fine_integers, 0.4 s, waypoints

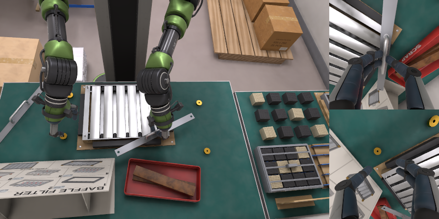R 451 -205 96, 0 0 -100, -91 41 -1, 53, tips 0 -36 146, 12 34 147, -12 35 147. L 488 114 105, 0 1 -100, 91 42 0, 4, tips 0 11 145, 12 -10 146, -12 -10 146. Base. Camera 787 3 877, -44 16 -88, 9 99 14
45064,-20503,9567,-16992,26412,-94,5319,0,-3579,14598,1152,3436,14691,-1152,3464,14693,48832,11357,10541,-16866,-26467,-122,379,0,1083,14474,1152,-980,14639,-1151,-1032,14631,0,0,0

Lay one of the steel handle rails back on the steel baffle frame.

45058,-20510,9569,-16991,26408,-87,5293,0,-3554,14595,1152,3501,14685,-1151,3439,14689,47395,1145,9942,-21845,-22628,33,0,0,172,14109,1152,-186,14293,-1151,-283,14338,9,-3,-1
